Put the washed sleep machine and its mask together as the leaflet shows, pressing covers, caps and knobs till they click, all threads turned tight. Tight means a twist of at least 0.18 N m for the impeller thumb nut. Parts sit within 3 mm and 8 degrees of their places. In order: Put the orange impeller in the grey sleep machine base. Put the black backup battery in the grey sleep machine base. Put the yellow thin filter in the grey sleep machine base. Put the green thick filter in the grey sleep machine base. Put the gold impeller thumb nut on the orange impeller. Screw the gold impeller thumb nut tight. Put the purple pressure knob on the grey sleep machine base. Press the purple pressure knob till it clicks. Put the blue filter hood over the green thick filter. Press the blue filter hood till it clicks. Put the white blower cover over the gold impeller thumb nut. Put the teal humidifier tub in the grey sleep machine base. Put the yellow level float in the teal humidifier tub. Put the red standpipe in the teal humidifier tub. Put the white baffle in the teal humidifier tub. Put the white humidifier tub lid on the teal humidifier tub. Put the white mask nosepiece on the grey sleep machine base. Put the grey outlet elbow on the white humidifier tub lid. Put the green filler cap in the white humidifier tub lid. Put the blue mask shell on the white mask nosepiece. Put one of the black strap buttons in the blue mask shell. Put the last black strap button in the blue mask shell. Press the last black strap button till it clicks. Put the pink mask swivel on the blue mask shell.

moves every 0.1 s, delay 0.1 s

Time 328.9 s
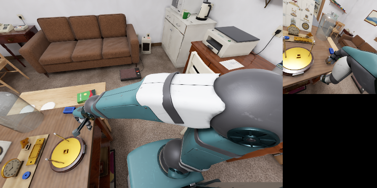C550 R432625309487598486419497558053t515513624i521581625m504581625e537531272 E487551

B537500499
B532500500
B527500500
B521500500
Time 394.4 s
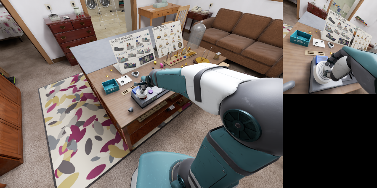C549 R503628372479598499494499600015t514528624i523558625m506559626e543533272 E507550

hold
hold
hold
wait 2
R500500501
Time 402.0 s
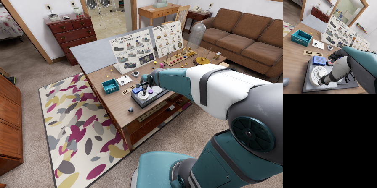C549 R505625373485599505485493599081t515499626i522597627m505593627e544532269 E507550

hold
Ri500503499
hold
R498501502500499500500
R493502507500498499500
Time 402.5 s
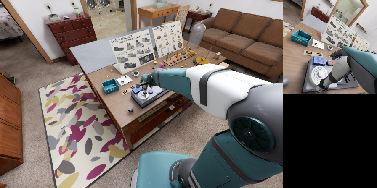C549 R505625373485599505485493599096t515488623i521606624m504606626e544532269 E507550

R485505514500497499500
R477507521499496499500
R469510527499494498500
R462511531500493498500
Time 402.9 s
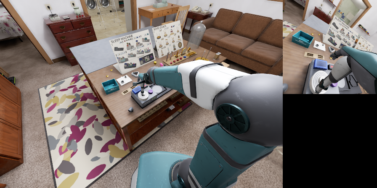C549 R499627378486599503481494598096t515488623i521606624m504606626e541534277 E507550

R459512532500493498500
R456512531500492498500
R454512530500492498500
R452512528500493498500
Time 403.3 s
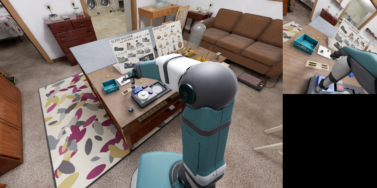C549 R482632392490599500470497595096t515488623i521606624m504606626e532540294 E507550

R451512526500493499500
R450512525500492498500
R451511523500492498500
R454510520500493499500
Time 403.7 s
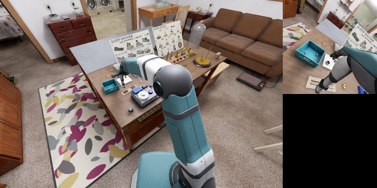C549 R462637403494600498459499591096t515488623i521606624m504606626e520552308 E507550

R463507515501495500500
R473505509501496500500
R484503505
hold
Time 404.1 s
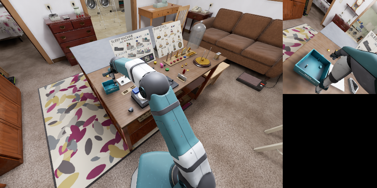C549 R446641410496600497452501588096t515488623i521606624m504606626e511565316 E507550

hold
hold
hold
hold
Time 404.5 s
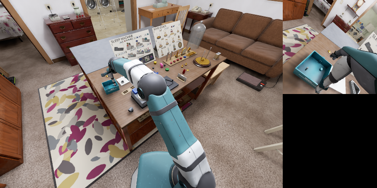C549 R444641411496600498451500587096t515488623i521606624m504606626e510566317 E507550

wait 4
R499503500
R499508500
R499514499
R499517499
